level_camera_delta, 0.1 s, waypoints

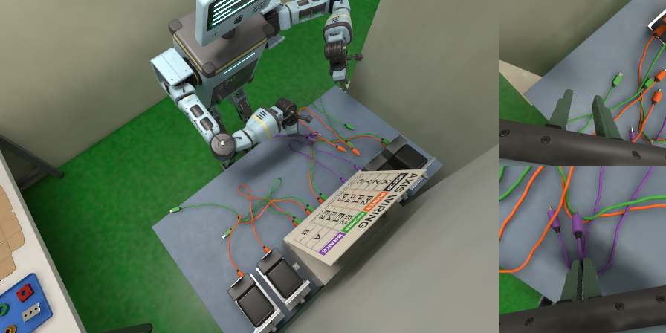R 151 1127 706, 31 95 -2, -8 0 -100, 4. L 381 1026 903, 41 91 -11, -25 0 -97, 31. Base. Camera 1198, -6 90 43, 100 7 0

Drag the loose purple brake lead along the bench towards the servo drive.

R483490480501512501496 L500500500 B500500500
